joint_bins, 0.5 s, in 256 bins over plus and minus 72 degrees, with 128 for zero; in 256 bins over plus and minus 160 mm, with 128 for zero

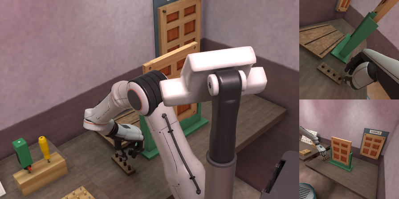R joints 16 25 110 -63 67 101, 523 -267 102, -2 2 -100, -29 -96 -2, 14, tips 21 49 177, 34 84 178, 9 84 178, -14 57 94, -31 55 85. Torso joints 430. Base. Camera -240 603 1133, 49 -67 -55, -83 -56 -5

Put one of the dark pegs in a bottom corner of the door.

126 134 126 126 128 138 27 128 128 128 128 128 128 128 128 128 128 128 128 128 128 128 128 128 128 128
